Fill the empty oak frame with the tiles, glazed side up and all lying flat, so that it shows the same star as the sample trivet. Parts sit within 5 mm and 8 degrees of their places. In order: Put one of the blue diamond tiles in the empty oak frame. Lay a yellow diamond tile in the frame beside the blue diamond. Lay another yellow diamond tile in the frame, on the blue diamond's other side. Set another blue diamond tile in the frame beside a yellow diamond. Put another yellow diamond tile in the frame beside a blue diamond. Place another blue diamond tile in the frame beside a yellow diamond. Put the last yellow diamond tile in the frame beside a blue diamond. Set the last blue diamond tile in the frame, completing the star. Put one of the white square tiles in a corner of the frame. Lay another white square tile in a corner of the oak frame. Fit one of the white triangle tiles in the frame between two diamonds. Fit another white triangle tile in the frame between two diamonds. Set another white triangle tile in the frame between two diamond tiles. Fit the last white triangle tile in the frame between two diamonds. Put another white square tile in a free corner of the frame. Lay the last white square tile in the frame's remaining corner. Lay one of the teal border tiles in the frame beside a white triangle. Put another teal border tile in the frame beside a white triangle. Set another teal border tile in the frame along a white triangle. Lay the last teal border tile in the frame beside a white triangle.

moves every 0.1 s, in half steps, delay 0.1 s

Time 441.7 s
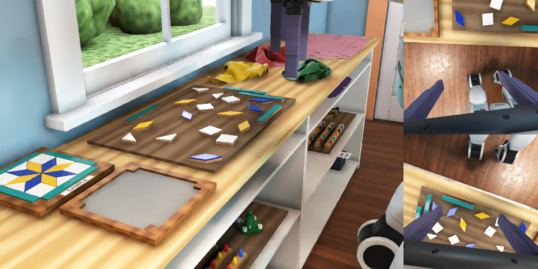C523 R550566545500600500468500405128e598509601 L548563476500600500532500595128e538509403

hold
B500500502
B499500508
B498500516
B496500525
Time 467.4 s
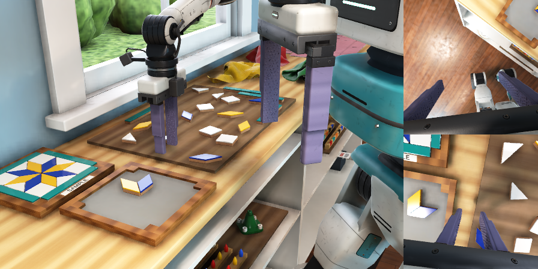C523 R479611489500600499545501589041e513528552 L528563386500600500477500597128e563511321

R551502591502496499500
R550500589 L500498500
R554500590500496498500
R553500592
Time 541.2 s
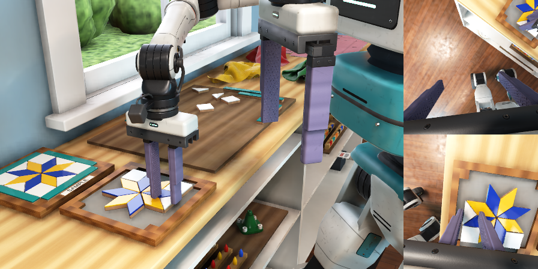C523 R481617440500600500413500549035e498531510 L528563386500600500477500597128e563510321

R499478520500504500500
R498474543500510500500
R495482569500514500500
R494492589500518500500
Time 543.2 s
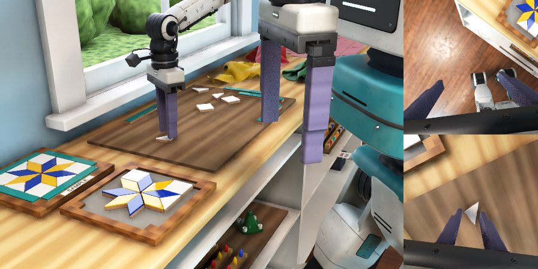C523 R477615517500600500453500589040e528526567 L528563386500600500477500597128e563511321

R498508500
R498518500
R500518500
R500512500
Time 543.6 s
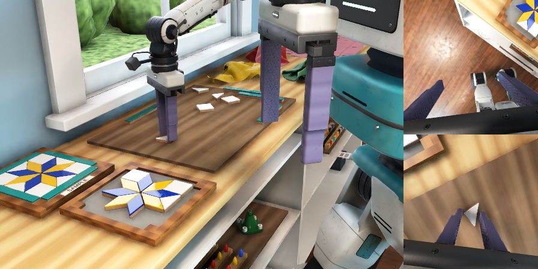C523 R476617517500600500453500588040e528527566 L528563386500600500477500597128e563511321

hold
hold
R500500500500500500484
hold
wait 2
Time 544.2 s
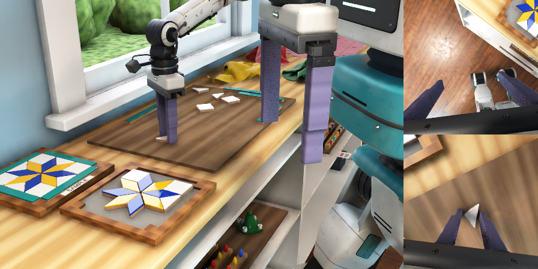C523 R476618517500600500453500588040e528527566 L528563386500600500477500597128e563511321

hold
hold
R500498500
R500486500500500500494
R499474496
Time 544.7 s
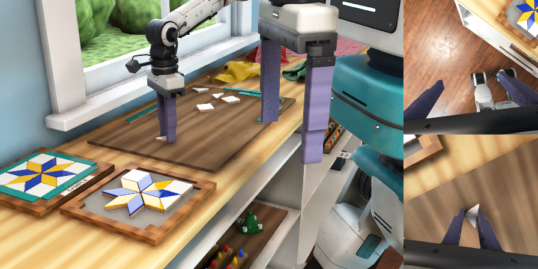C523 R476618517500600500453500588029e528527566 L528563386500600500477500597128e563511321

R494472482500496500500e491488494
R488476466500490500500e476486482
R479486445502486500500
R472494429500482500500
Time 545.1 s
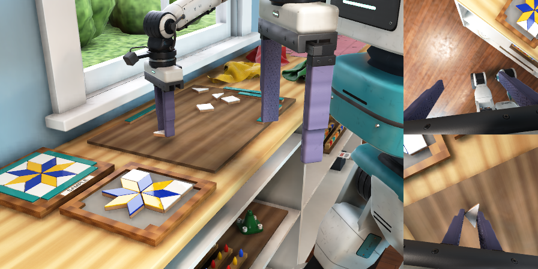C523 R475613513500600500450500587029e526525565 L528563386500600500477500597128e563511321

R469498418500478500500
R468500414500476500500
R468500412500476502500
R468500412500478502500
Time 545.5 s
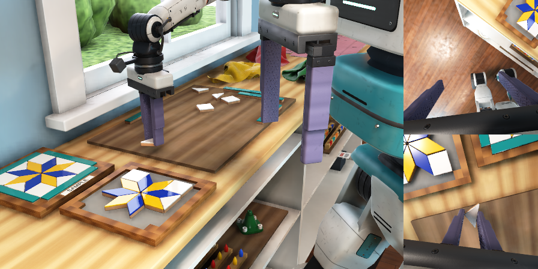C523 R469612496501600501437500578029e513525552 L528563386500600500477500597128e563511321

R468500412500478502500
R466500413498476500500
R466500413498476500500
R468500414500478502500
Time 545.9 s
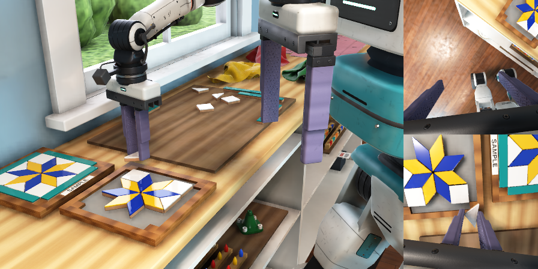C523 R462612476501600500424500565029e504527535 L528563386500600500477500597128e563511321

R470502420500480502500
R474506432500482502500
R482510450500486502500
R487510468500490502500
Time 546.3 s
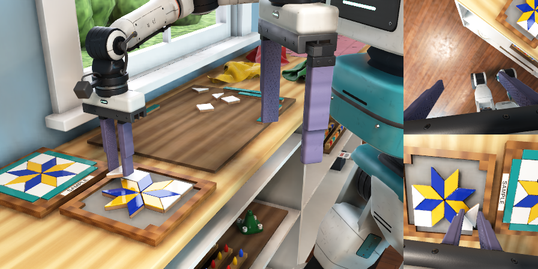C523 R455613459501600501415500553029e499529517 L528563386500600500477500597128e563511321

R494506484
hold
hold
R500500502
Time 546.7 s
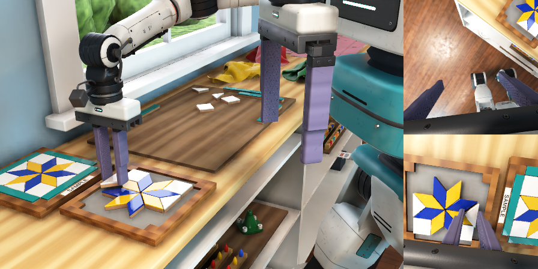C523 R454614454500600500413500549029e498530512 L528563386500600500477500597128e563511321

hold
R500502500
R500506500
R500508500
R500510500
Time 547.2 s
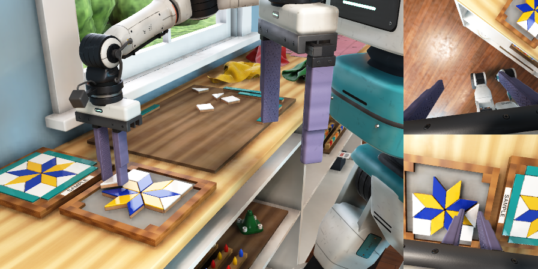C523 R453615454500600500413500549029e498531512 L528563386500600500477500597128e563511321

R502508500
R504506499
R502504499
hold
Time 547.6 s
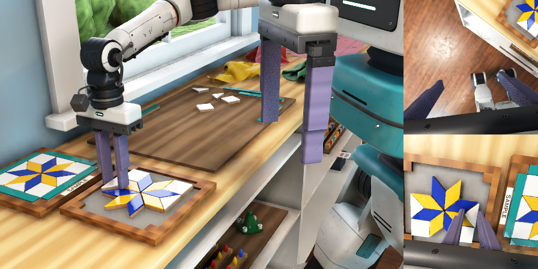C523 R454617454500600500413500549029e498531512 L528563386500600500477500597128e563511321

R500500500
hold
R500500500500500500510
R500500500500500500506
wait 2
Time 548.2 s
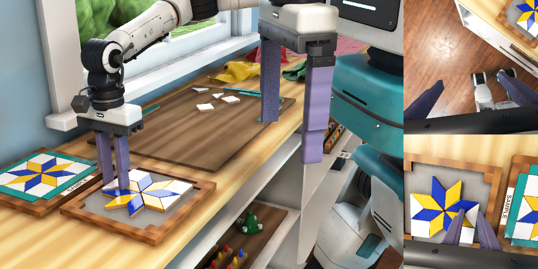C523 R454617454500600500413500549029e498532512 L528563386500600500477500597128e563511321

hold
hold
R500498500
R500494500
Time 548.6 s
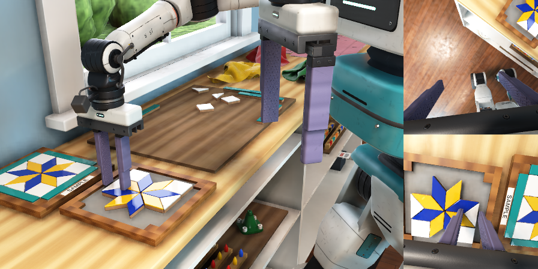C523 R454617454500600500413500549035e498532512 L528563386500600500477500597128e563511321

R501486504500500500505
R507478520e500480523
R515474541
R523482564
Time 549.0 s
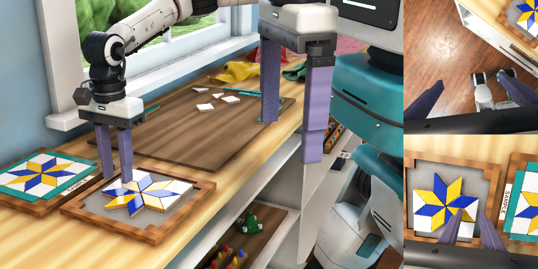C523 R455613457500600500413500549040e498529515 L528563386500600500477500597128e563511321

R529494581500498500500
R534498593
R537500598
R537500600500498498500
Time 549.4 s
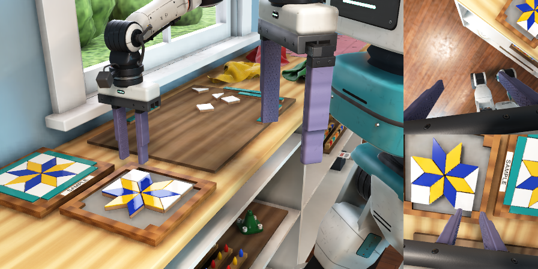C523 R462611476499600500412499548040e503526533 L528563386500600500477500597128e563510321

R537500600
R539500600
R539500600500498498500
R537500600
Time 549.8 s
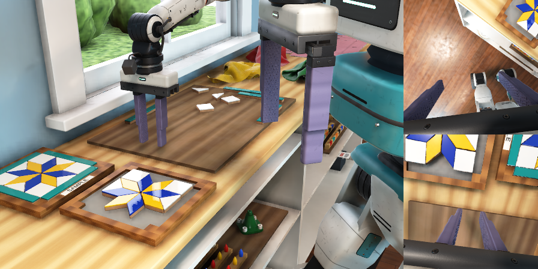C523 R470611498499600500412499547040e514525553 L528563386500600500477500597128e563510321

R537502600
R539502600
R539500600500498500500
R537500600
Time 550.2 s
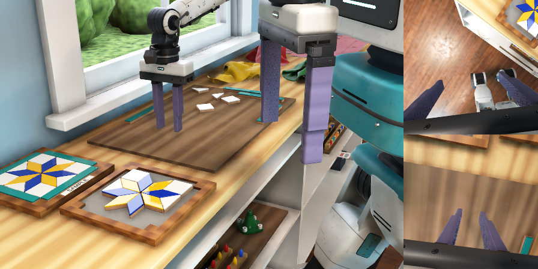C523 R478612520500600500411500546040e530525568 L528563386500600500477500597128e563510321

R537500600
R537500600502498499500
R537500600
R536500602
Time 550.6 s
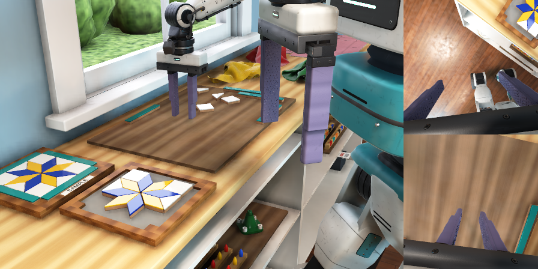C523 R487611542500600500411500545040e548524577 L528563386500600500477500597128e563510321

R536500602e572502516
R537500600500498500500e569504511
R537500600e562504507
R537500600e553502503
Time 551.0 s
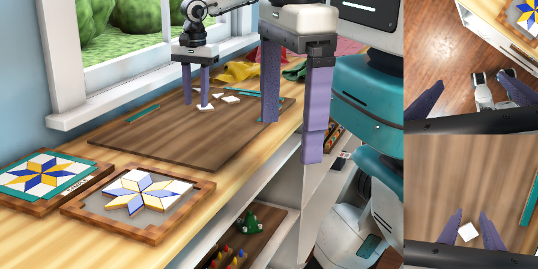C523 R495611564499600500410500544040e564524581 L528563386500600500477500597128e563511321

R539502600e547502501
R539500600502498499500e537502501
R537500600e531502499
R533504591500498500500
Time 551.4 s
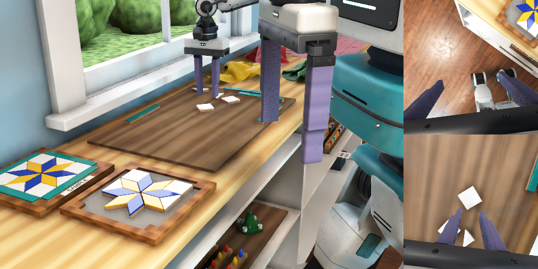C523 R503611587500600500410500543040e575525582 L528563386500600500477500597128e563511321

R530508580
R522514559
R513516538
R506512516
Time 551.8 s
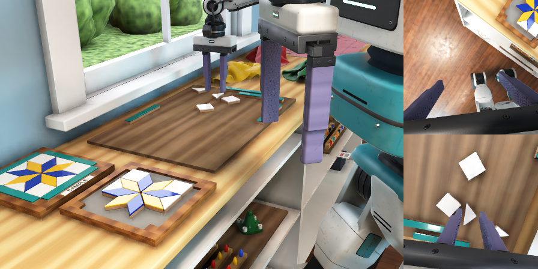C523 R509614602500600499410500543040e578525582 L528563386500600500477500597128e563511321

R501504504
hold
hold
R500510500
R500518500
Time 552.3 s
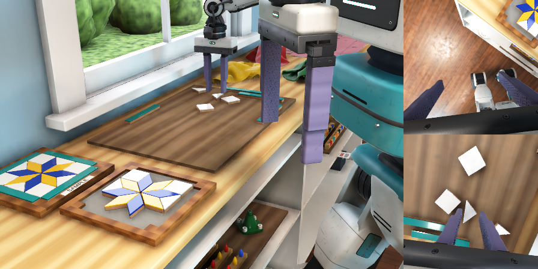C523 R509615603500600500410500543040e578525582 L528563386500600500477500597128e563511321

R500518500
R498512500
R500506500
hold
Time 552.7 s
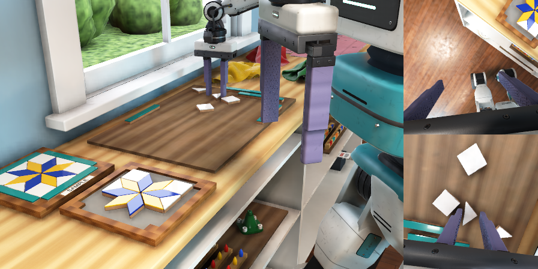C523 R509618603500600500410500543040e577525582 L528563386500600500477500597128e563511321

hold
R500500500500500500484
hold
hold
hold
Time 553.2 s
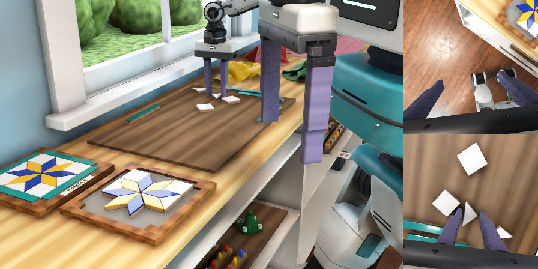C523 R509618603500600500410500543031e577525582 L528563386500600500477500597128e563511321

hold
hold
R500492500500500500494
R500478500
R497472489500502500500
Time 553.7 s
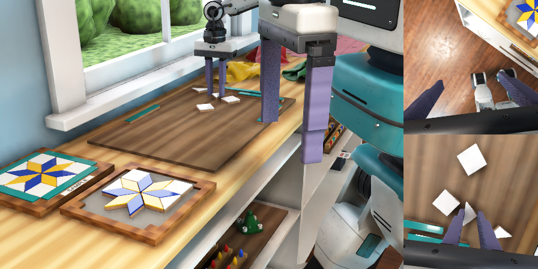C523 R509617603500600500409500543029e577525582 L528563386500600500477500597128e563511321

R491472471500508500500e511506499
R486480449500514500500
R479492429500520500500
R474500413500524498500
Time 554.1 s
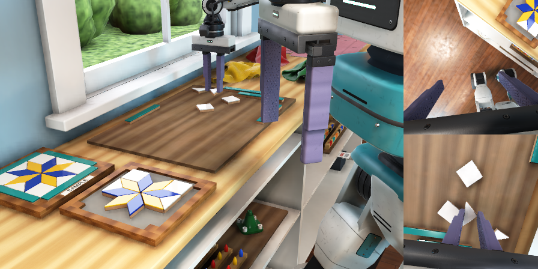C523 R507612595500600500413500550029e579525582 L528563386500600500477500597128e563510321

R472500404500526500500
R471500400498528500500
R471500400498528500500
R469500400498528500500
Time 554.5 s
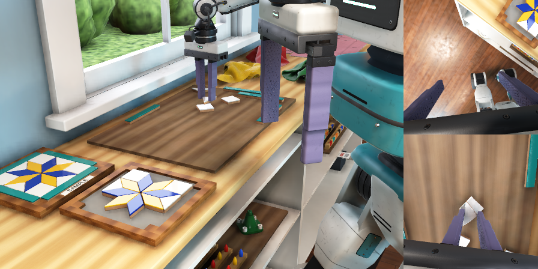C523 R501612574500600501425500566029e573524582 L528563386500600500477500597128e563510321

R471500400500528502500
R472500398500528502500
R469500400498528500500
R469500400498528500500
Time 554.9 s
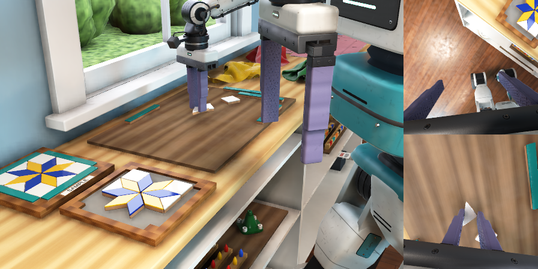C523 R494612552500600501440499580029e562524581 L528563386500600500477500597128e563510321

R471500400500528500500
R471500400500530500500
R471498400500530500500
R471498400500528502500e421496462 Le500502500
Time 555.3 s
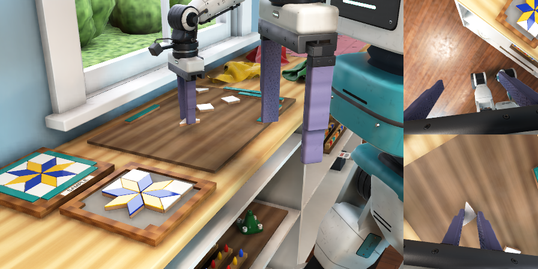C523 R488612530500600501459500591029e546525576 L528563386500600500477500597128e563510321

R471500400498528501500
R469498402498528500500
R471500402500528500500
R471500400500528502500
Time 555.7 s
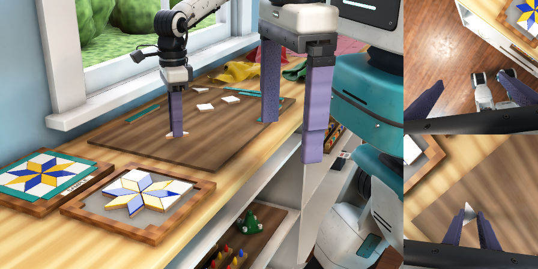C523 R481612508501600500479500598029e528525566 L528563386500600500477500597128e563511321

R471500400500528502500
R471500400498528500500e436502424
R469500400498528500500e442502420
R469500400500528502500e449504417
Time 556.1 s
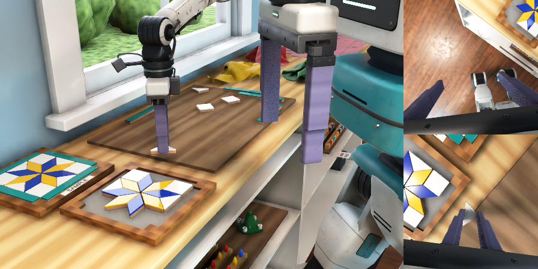C523 R475612486501600500500500600029e512526551 L528563386500600500477500597128e563511321

R471500400500528502500e454504412
R471500402500528502500
R469498402500528502500
R471500400500526502500
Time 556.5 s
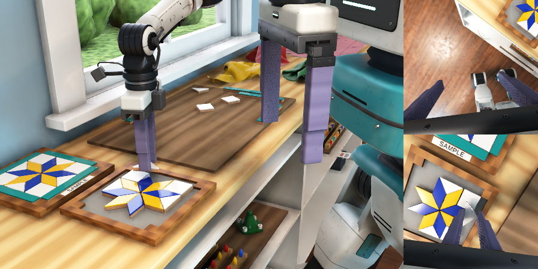C523 R469612464501600501522499598029e502527531 L528563386500600500477500597128e563511321

R471500400498526501500
R472500404498526501500
R474504413500524502500
R478508431500518502500
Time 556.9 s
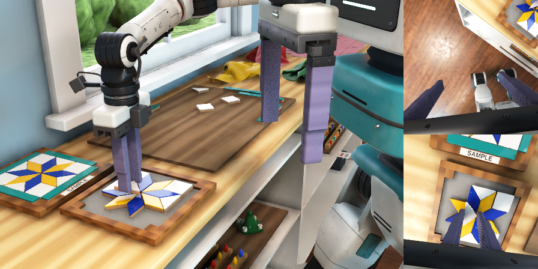C523 R462612442501600500541500591029e498529509 L528563386500600500477500597128e563511321

R484510455500512502500
R491510477500508502500
R496506491
hold
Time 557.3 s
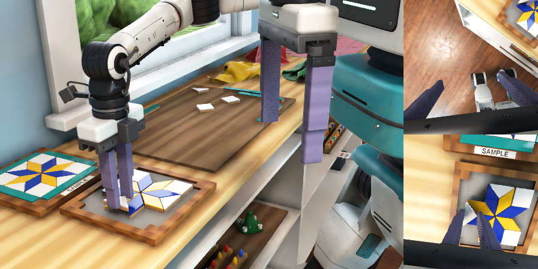C523 R460614433500600500549500587029e498531496 L528563386500600500477500597128e563511321

hold
hold
R500502500
R500504500
R500508500
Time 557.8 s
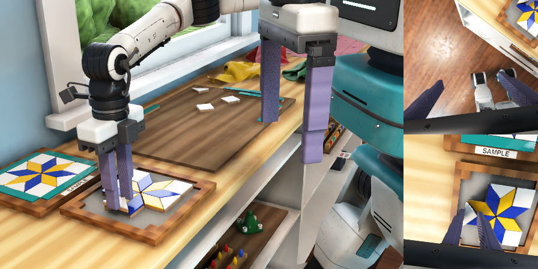C523 R460615433500600500549500587029e498532496 L528563386500600500477500597128e563511321

R500510500
R501508502
R501506502
hold
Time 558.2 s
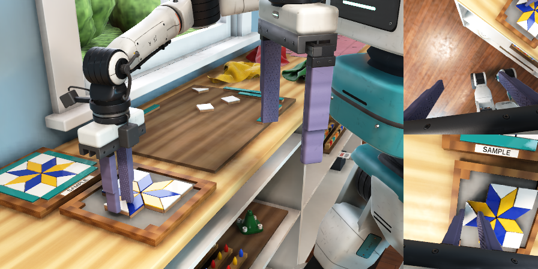C523 R460616433500600500549500587029e498532496 L528563386500600500477500597128e563511321

R500502500
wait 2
R500500500500500500510
R500500500500500500506
hold
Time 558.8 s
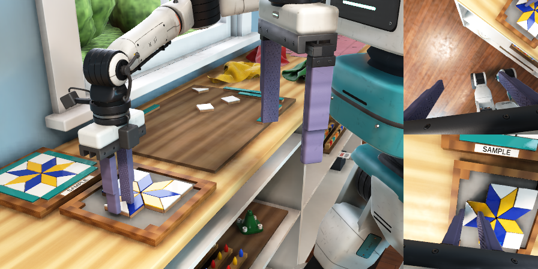C523 R460617433500600500549500587029e498533496 L528563386500600500477500597128e563511321

hold
hold
hold
R500498500
R500494500
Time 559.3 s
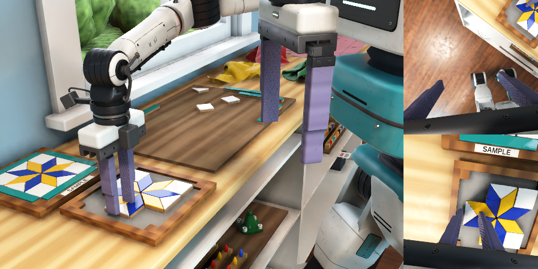C523 R460617433500600500549500587035e498533496 L528563386500600500477500597128e563511321

R501488504500500500505
R503478519
R509472539500498500500
R513480565500496500500
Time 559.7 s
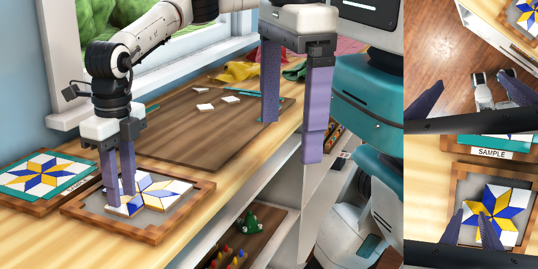C523 R460613436500600500549500587038e498531498 L528563386500600500477500597128e563511321

R516494584500496498500
R518500595500496498500
R518500599500494498500
R520500602500494500500
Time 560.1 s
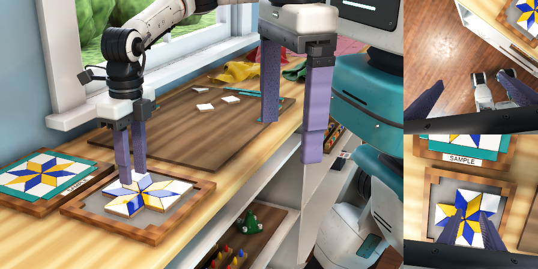C523 R464612455500600500546500589040e498528517 L528563386500600500477500597128e563511321

R520500602500496500500e529488592
R520500602500496498500e534488587
R520500602500494498500e541494584
R520502602500494498500e544494579
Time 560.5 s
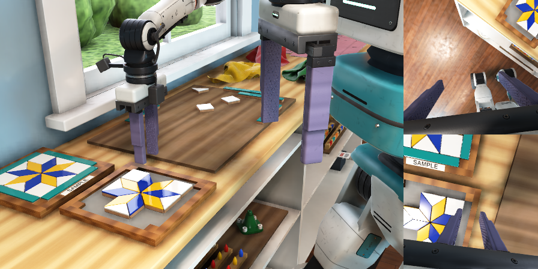C523 R468611477499600500542501591040e505526538 L528563386500600500477500597128e563511321

R519500604500496498500
R519500604500496498500
R520500602502494500500
R522502602502494500500
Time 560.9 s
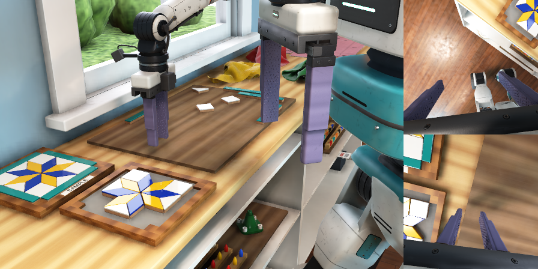C523 R472611500500600499539501592040e516525556 L528563386500600500477500597128e563511321

R520500602500496498500
R520500602500496498500
R519500604502494499500
R519500604502494500500e563492538
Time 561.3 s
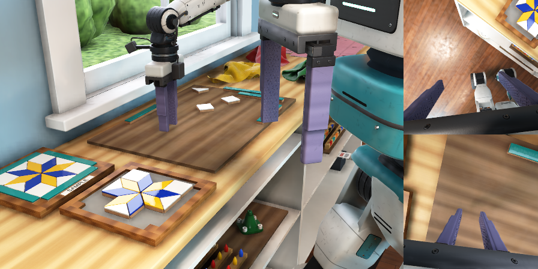C523 R477612523500600500535500594040e531525569 L528563386500600500477500597128e563511321

R518500601500496500500
R518500601500496500500
R520502602500496500500
R520500602502494500500
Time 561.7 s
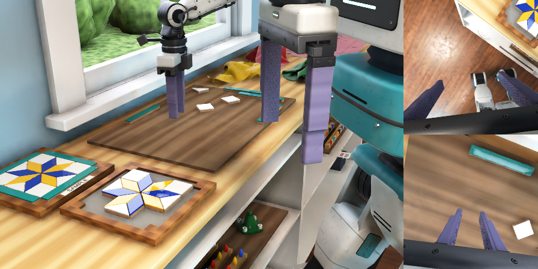C523 R481612545500600499531501595040e545524576 L528563386500600500477500597128e563511321

R520500602502494499500
R518500601500496498500
R518500601500496500500
R519500604502494500500
